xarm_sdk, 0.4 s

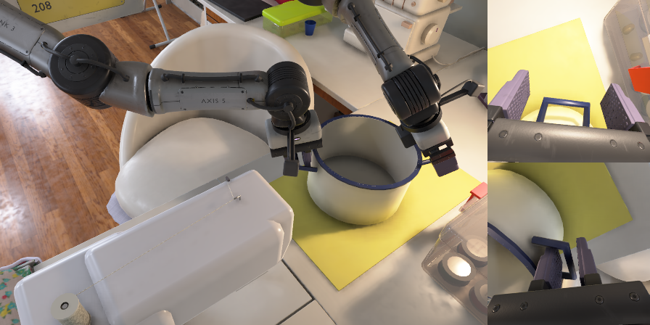R 577 226 873, 10 19 -98, -49 -85 -21, 23. L 714 466 884, 28 49 -82, 87 -50 -1, 94. Base. Camera 939 -149 1397, -57 39 -72, 56 83 0
right.set_servo_cartesian([577.1, 226.2, 873.0, -167.9, 0.3, -29.8])
right.set_gripper_position(204)
left.set_servo_cartesian([714.3, 466.4, 883.8, -179.5, -34.6, 59.7])
left.set_gripper_position(849)
base.move(0.0, 0.0, 0.0)

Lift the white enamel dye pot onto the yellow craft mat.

right.set_servo_cartesian([575.7, 223.6, 883.9, -167.9, 0.3, -29.8])
left.set_servo_cartesian([711.3, 461.4, 893.3, -179.5, -34.6, 59.7])
left.set_gripper_position(850)
